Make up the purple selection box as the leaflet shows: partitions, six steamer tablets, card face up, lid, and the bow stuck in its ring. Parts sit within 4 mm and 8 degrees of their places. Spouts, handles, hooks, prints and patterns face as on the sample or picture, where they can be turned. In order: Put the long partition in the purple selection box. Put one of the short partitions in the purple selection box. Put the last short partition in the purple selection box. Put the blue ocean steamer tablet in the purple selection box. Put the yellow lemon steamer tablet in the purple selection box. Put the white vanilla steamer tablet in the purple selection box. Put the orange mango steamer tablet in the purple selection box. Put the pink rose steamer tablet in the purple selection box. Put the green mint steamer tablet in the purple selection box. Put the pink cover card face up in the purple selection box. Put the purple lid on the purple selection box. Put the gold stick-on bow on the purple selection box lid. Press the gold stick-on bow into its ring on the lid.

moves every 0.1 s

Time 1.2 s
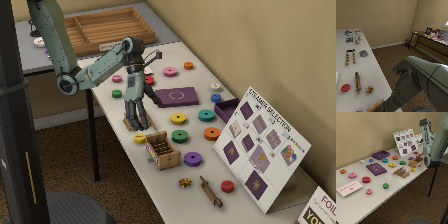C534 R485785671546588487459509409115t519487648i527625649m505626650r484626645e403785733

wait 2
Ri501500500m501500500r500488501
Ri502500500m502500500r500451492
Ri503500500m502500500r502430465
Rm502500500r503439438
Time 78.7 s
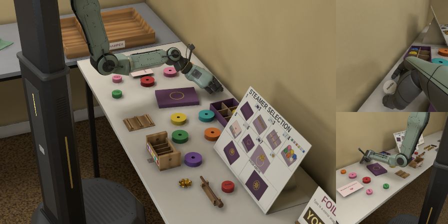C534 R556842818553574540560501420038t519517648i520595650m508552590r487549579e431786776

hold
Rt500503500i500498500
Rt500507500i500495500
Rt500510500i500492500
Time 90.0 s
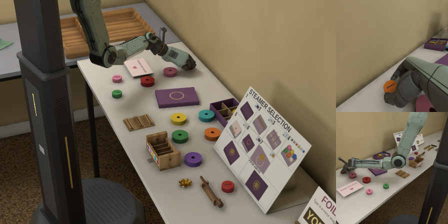C534 R525842872542574553578500438023t519526648i520585650m508552581r487548572e429785788

R500487499
R501477495t501506500i501494499m500501498r499501498
R504470488500501500500
R509473472m500502499r500501499
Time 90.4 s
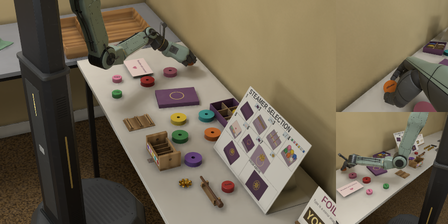C534 R526833869542574552578500438024t520526649i520585650m508553578r486550570e427785785

R513482457500501500500
R515489449
R516492448500501500500
R516494447500502500500
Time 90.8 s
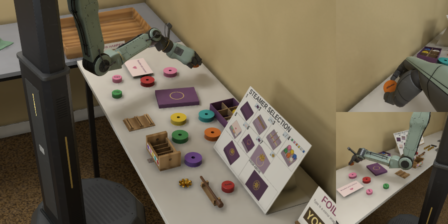C534 R532827849542574552578501437024t520526649i520585650m508554578r487550569e422787775

R517495448
R516496448500502499500
R516497447
R516497447
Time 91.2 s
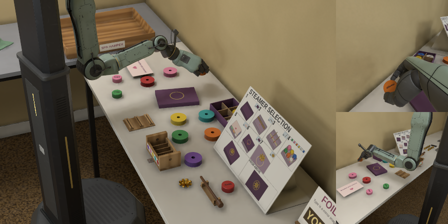C534 R540825826543574552576501436024t520526649i520585650m508554578r487550569e416788768

R516498447500502500500
R516499447
R516500447499502500500
R516500447499502499500
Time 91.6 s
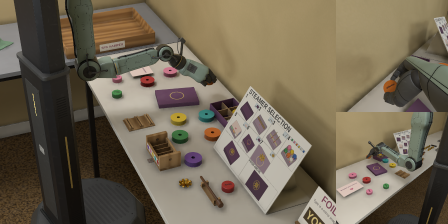C534 R547824802543574551576501434024t520526649i520585650m508554578r487550569e414788767

R516500447499502499500
R516502448499502500500
R517503448500502500500
R517503448500502500500
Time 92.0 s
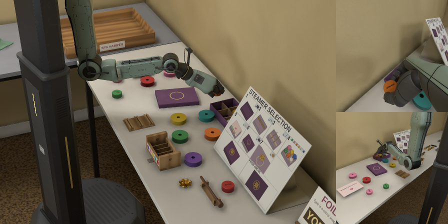C534 R554825779545574551574501433024t520526649i520585650m508554578r487550569e418788767

R516504448499502500500
R513505454499502500500
R511506462
R508504473
